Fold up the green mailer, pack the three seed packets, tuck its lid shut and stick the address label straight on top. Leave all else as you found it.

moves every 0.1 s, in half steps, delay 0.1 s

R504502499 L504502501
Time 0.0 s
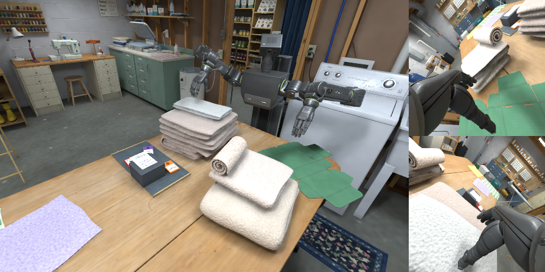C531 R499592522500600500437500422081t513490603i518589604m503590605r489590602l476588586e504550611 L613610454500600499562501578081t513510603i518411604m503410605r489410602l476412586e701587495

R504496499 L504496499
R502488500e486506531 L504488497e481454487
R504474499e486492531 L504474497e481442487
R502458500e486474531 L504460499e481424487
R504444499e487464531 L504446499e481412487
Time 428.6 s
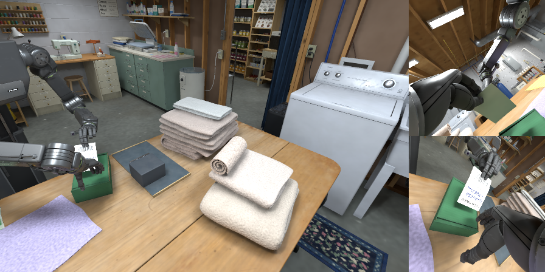C531 R399631386500600501502499600071t513498604i518581605m503581605r490582602l477581589e330572355 L381619422536550421480587545000t513464603i519455604m506456605r491464547l482465543e314615523

hold
R507518513487492498500 L498504500
R513538526479486498500 L498512500
R517552535475484499500 L496526503t499491496m498507496
R513556534478486500500 L497540507e480510481
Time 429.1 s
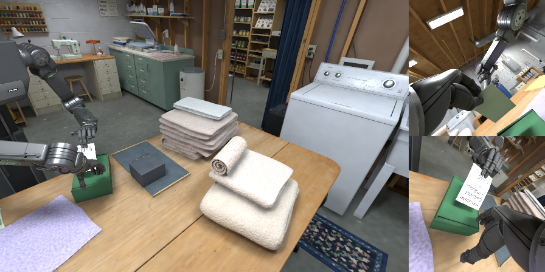C531 R400634387500600496499504600071t513498604i518581605m503581605r490582602l477581589e332572358 L381619421536550421480587546000t513464603i519455604m506456605r491464547l482465543e314615523

R505548528 L494550509e474510479
R498538521492496500500 L492554512i500505498m500506497e472510479
R496524511 L491554516e470510479
L489552518e470508481
L488552523
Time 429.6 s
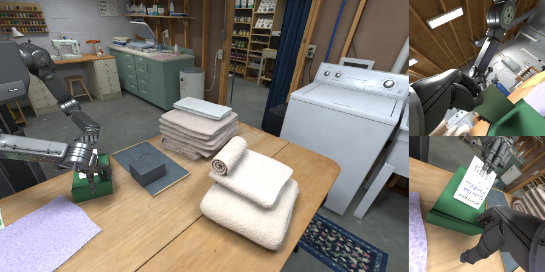C531 R402643393501599486493514599071t513498604i518581605m503581605r490582602l477581589e336574370 L380629423536550421480587545000t512464603i520455604m505456605r491464547l482465543e308617519

L488552523
L490550522
L491544518
L492532514
hold
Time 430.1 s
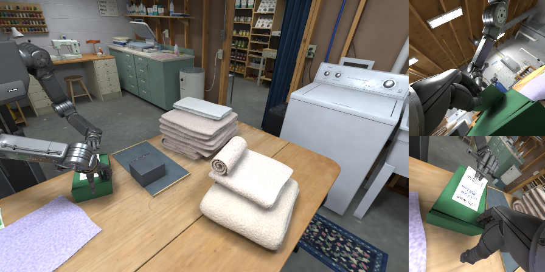C531 R402643393501599487493513599070t513498604i517581606m503580605r490582602l477581589e336574370 L378639428536550421480587545000t512464603i520456604m505456605r491464547l482465543e303618515

hold
hold
hold
R490488502
R481476506m501502500
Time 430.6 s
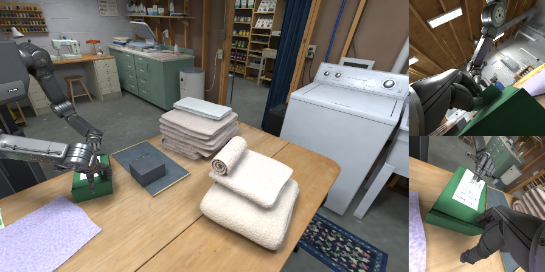C531 R402643393501599487493513599070t513498604i517581606m503580605r490582602l477581589e336574370 L378641428536550421480587545000t512464603i520456604m505456605r491464547l482465543e302618515

R456472514e469490422
R433478523m501500500
R421494525m500499500
R427508524
R448522516
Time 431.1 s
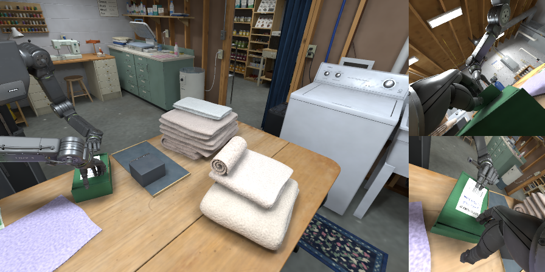C531 R394640395502599486493514599071t513498604i517581605m504581605r490582602l477581589e330573357 L378641429536550421480587546000t512464603i520456604m505456605r491464547l482465543e302618515

R471528509
R487524505
R494512501
R496504501
R496494501m500501500
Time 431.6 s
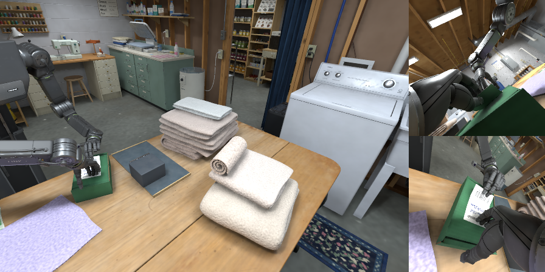C531 R388643398501599487493513599070t513498604i517580606m504580605r490582602l477581589e327575353 L378641429536550421480587546000t512464603i520456604m505456605r491464547l482465543e302618515

R494484509
R489478518i502502499
R486484525i501501499
R485500527i501500500
R490516520i499500500
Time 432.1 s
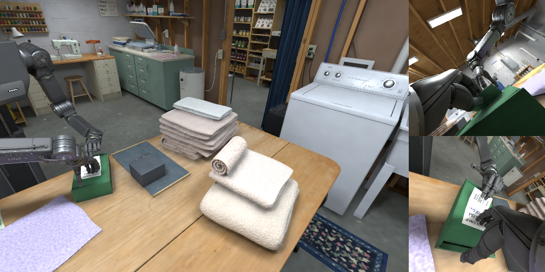C531 R387640400501599486493514599071t513498604i518581605m504581605r490582602l477581589e327575352 L378641429536550421480587546000t512464603i520456604m505456605r491464547l482465543e302618515

R494526513
R497522505
hold
R496502499
R496492501i500500501
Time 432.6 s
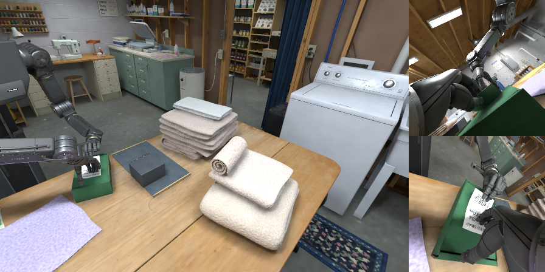C531 R386643402501599487493513599070t513498604i517581605m504580605r490582602l477581589e327576353 L378641429536550421480587546000t512464603i520456604m505456605r491464547l482465543e302618515

R494480509i501500501m500501501
R490474520e505480493 L498502500t501491497i498506498
R487480527e504486497 L498504500
R485494527
R488510521 L498504500
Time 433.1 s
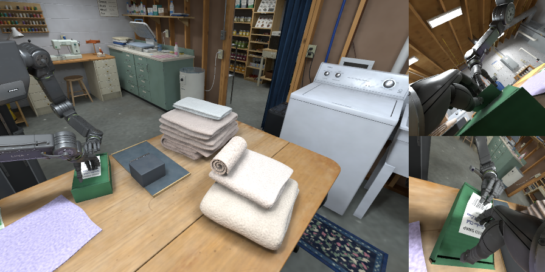C531 R385640405501599486493514599071t513498604i518581606m504581606r490582602l477581589e327574352 L378641429536550421480587546000t512465603i520456605m505456605r491464547l482465543e302618515

R492522512
R497526505
R498524500
R498518498
Ri499500499 L498498500
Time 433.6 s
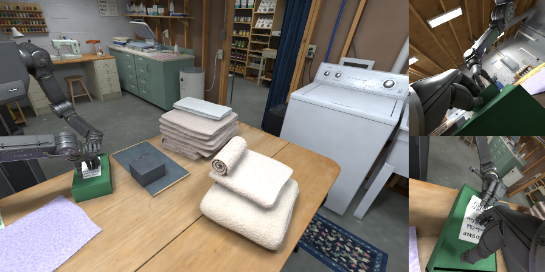C531 R384642407501599487493513599071t513498604i518581606m504581605r490582602l477581589e327576354 L378642428536550421480587546000t512465604i519456605m505456605r491464547l482465543e302618514

Rm499500500
R498516498
hold
Ri499501500
Rm499501501 Lt501494498i499503499m500503499
Lt501500500i500501500m500501500
Lt500501500i500499500m500499500
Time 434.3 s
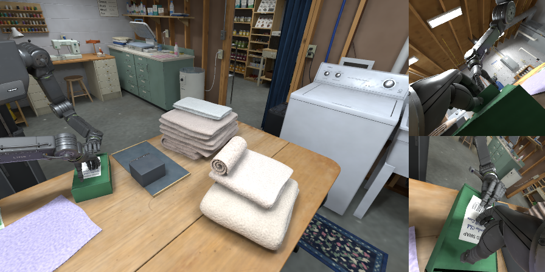C531 R384643407501599489493511599070t513498604i518580605m503580605r490582602l477581589e327577354 L378642428536550421480587546000t512465604i519456605m505456605r491464547l482465543e302618514

Lt500502500i500498500m500498500
Ri498501500m499502501 Lt500502500i500497500m500497500
Lt500503500i500496500m500497500
Ri499501501 Lt501508500i500493500m500492500r500500502l500500501
Lt501510500i500493500r500501503l500502505
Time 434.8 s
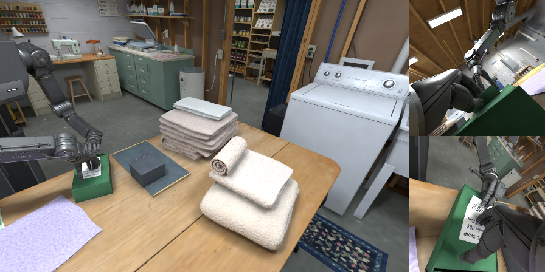C531 R383643407501599489493511599070t513498604i518580605m503580605r490582602l477581589e327577354 L378642428536550421480587546002t511468604i519453605m505453605r491464547l482465543e302618514

Rm500502501 Lt502510500m500494500r500501506l500501504
Rm500502501 Lt502507500r500501505l500501502
Ri499501500 Ll501501502
Lt502506501l501501502
Lr500500502
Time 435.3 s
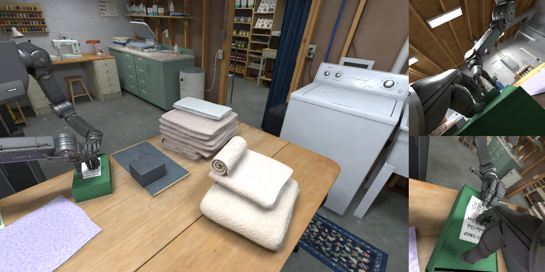C531 R384643407501599489493511599071t513498604i518581606m503581605r490582602l477581589e327577354 L378642428536550421480587546017t512475603i519446605m505446605r491466553l482467547e302618514

Ri499502499
L495500507t502506502l500500501
Rm500502501 L492500520l500500501
L483496538
R498514500 L474488558t502506501
Ri499499500m499499502 L465472576t502506501
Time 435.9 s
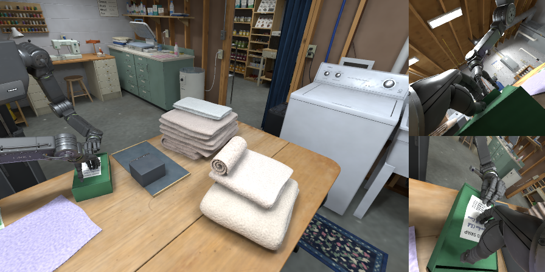C531 R384643407501599489493511599074t513498604i517583605m505586604r490582602l477581589e327577354 L377641431536550421480587546018t513476605i519446605m505446605r491466555l482468550e301618515

Rm498493502 L460454589e456460580
Ri500497500 L457440596t501501500
Rm497487503 L459434593t499496499
Ri501497501m497486503 L459434587t498495499
Rm497484503 L462438580
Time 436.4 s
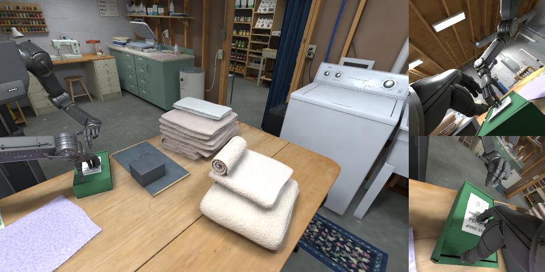C531 R383643408501599489493511599076t512498604i517582605m505591604r490582602l477581589e327577354 L369632448536550421480587546021t514480605i519446605m505446605r491466555l482468550e292610529

Rm497482503 L469450565
Rm498481502
Ri501498500m499482501 Lt500499500
Rm499483501
Rm500485501 L500498498
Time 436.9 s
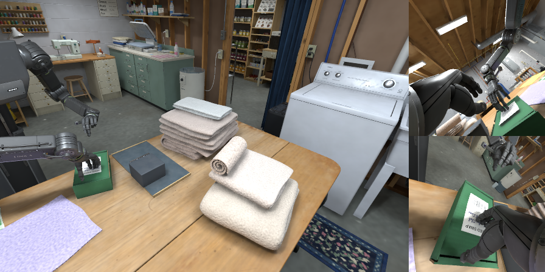C531 R383643408501599489493511599070t512498604i518581605m502580605r490582602l477581589e327577354 L364624458536550421480587546018t512476605i519446605m505446605r491466555l482468550e285603538

hold
R499512492m501494501
R497504493m501497501
R497492493m501499501
R497482493m501500501
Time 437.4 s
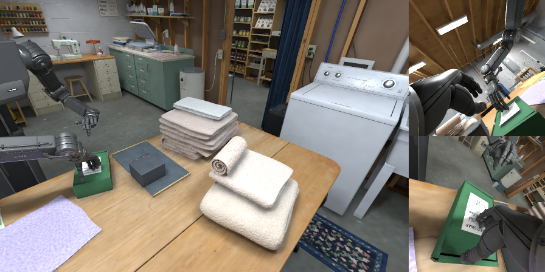C531 R384643408501599488493512599067t513498604i518582605m502572606r490582602l477581589e327577354 L365624458536550421480587545018t513476605i519446605m505446605r491466555l482468550e285602538

R494474503i499498501m501502501
R481474540i500501500m501507499
R467482575498498500500m500508499
R467500573m500507499e512500518
R479516549500498500500i500501500
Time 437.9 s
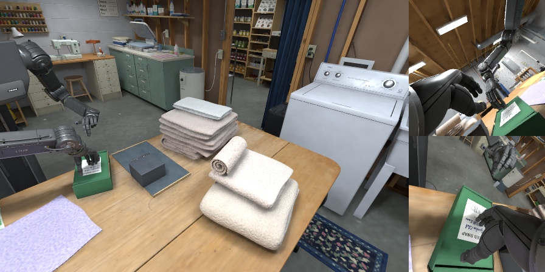C531 R381639414501599486493514599069t513498604i518580605m503578606r490582602l477581589e327575353 L365624458536550421480587545018t513476605i519446605m505446605r491466555l482468550e285602538

R489528518
R495530505
R496522499
hold
R498504498
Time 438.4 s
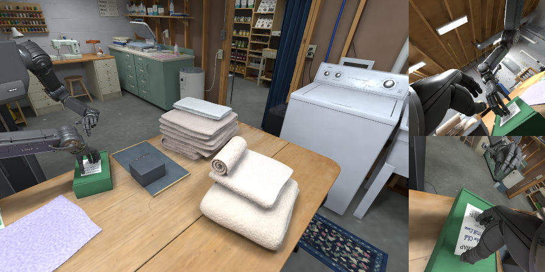C531 R379643418501599487492513599070t513498604i518581606m503580605r490582602l477581589e328576356 L365624458536550421480587545018t513476605i519446605m505446605r491466555l482468550e285602538

R496494501
R494482509 L500500500
R488474523m501501500
R484482532m500501500
R482500534
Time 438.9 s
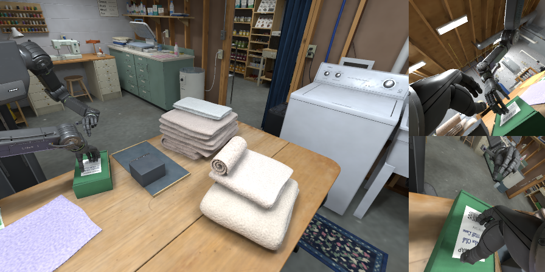C531 R378640420501599486492514599071t513498604i518581606m504581605r490582602l477581589e328576356 L365624458536550421480587545018t513476605i519446605m505446605r491466555l482468550e285602538

R486520523
R492530512
R496524503
R496514501
R496508499m500501500
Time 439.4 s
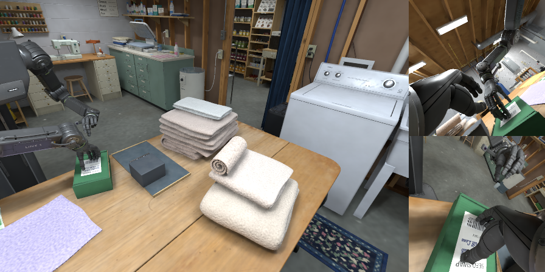C531 R377643424501599487492513599070t513498604i518581606m503580605r490582602l477581589e329577358 L365624458536550421480587545018t513476605i519446605m505446605r491466555l482468550e285602538

R498504498
R498500498
R498498498
R498494498
R498490498
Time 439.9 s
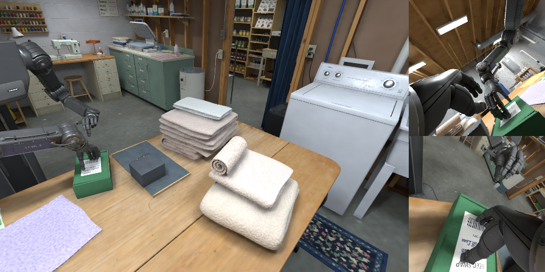C531 R377643424501599487492513599070t513498604i518581606m503580605r490582602l477581589e329578358 L365624458536550421480587545018t513476605i519446605m505446605r491466555l482468550e285602538

R498484498
R497476496
R504458487502502500500e503476483
R515442471506504499500
R530442443512510500500
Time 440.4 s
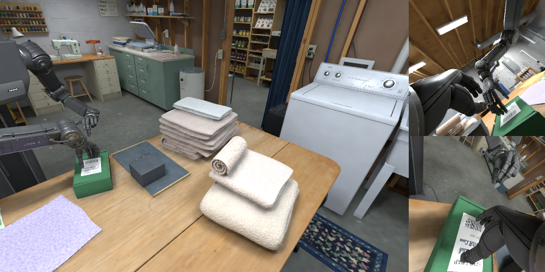C531 R377638423501599487492513599071t513498604i518581606m503581605r490582602l477581589e329576356 L365624458536550421480587545018t513476605i519446605m505446605r491466555l482468550e285602538

R544452419520512500500
R554466398524516499500
R559474391528518499500
R559478391528520499500
R557480394528520499500
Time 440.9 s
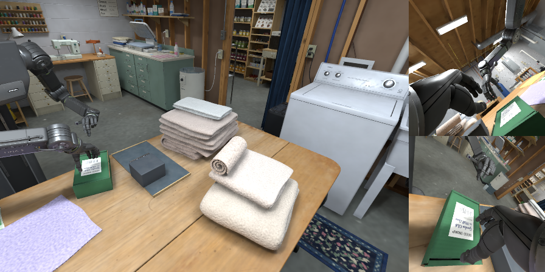C531 R387630407500600501502499600071t513498604i518581606m503581605r490582602l477581589e325573349 L365624458536550421480587545018t513476605i519446605m505446605r491466555l482468550e285603538

R554480398526518497500
R548484412522516498500
R531488439516510499500e507494507
R516494466
hold
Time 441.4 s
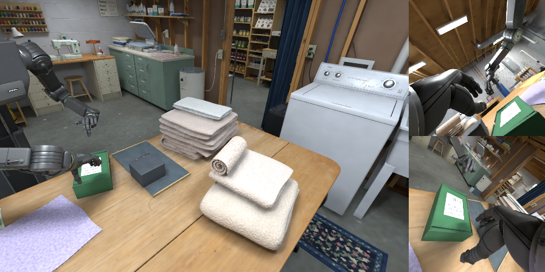C531 R396627390502599517512483598071t513498604i518581606m503581605r490582602l477581589e324575348 L365624458536550421480587546018t513476605i519446605m505446605r491466555l482468550e285603538

hold
hold
hold
R493486487t500495500i500505500m500505500r500505500l500504498 L507484515t500506500i500494501m500494501
R489474474t500492499i500507499m500509500r500508500l500507497 L516468532t500511500i500488500m500488500
R485464462i500507499 L525456544t500516500i500483500m500483500
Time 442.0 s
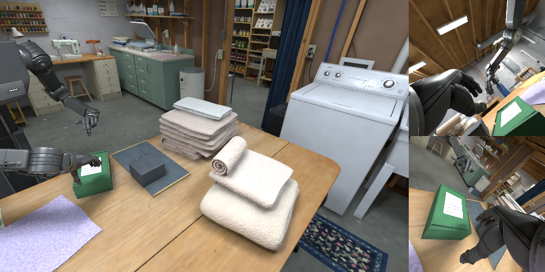C531 R397626388502598517513482598077t512495604i518584606m503584605r490584602l477583588e324574348 L365623459536550421480587546023t512478605i519443605m505443605r491466555l482468550e285602538

R483462463m500504500r500504500 L525456544t500518500i500482500m500482500e510484522
R487472472 L518468531500500500500t500519500i500484500m500482500e507492513
R491482485 L509482517t500518499i500483500m500482500e503498504
Lt500514498m500486499e502502500
hold
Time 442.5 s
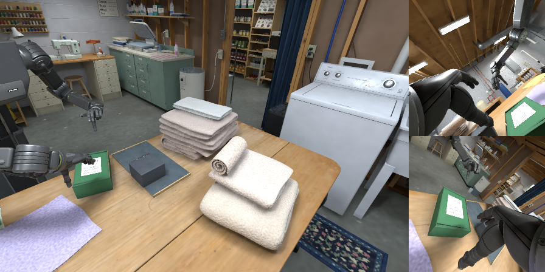C531 R395620383502598517513482598081t513490603i518589604m503590605r490590602l476588586e321571344 L369617466535550421480587546077t512505605i520416606m505416606r491466555l482468550e286599542

Li500497499m500497500
L498498500
hold
hold
hold
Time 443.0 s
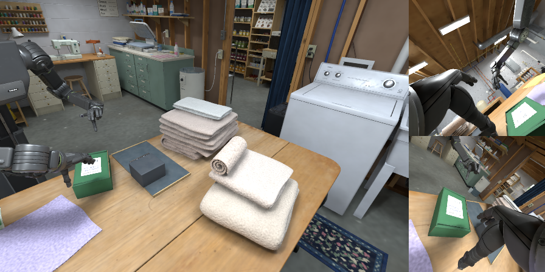C531 R395620382502598517513482598081t513490603i518589604m503590605r490590602l476588586e321571343 L369617466536550421480587546081t512510603i520411604m505410605r491466555l482468550e286600542

hold
hold
hold
hold
hold
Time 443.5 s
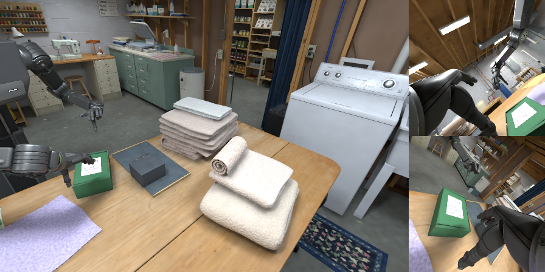C531 R395620383502598517513482598081t513490603i518589604m503590605r490590602l476588586e321571343 L369617466536550421480587546081t512510603i520411604m505411605r491466555l482468550e286600542

hold
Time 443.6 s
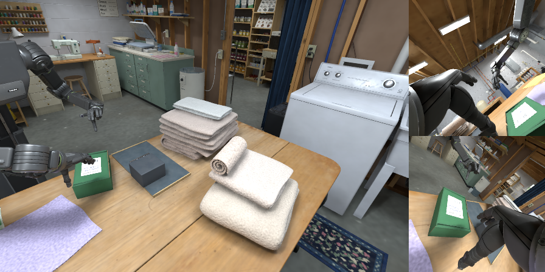C531 R395620383502598517513482598081t513490603i518589604m503590605r490590602l476588586e321571343 L369617466536550421480587546081t512510603i520411604m505411605r491466555l482468550e286600542

hold
hold
hold
hold
hold
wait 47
done
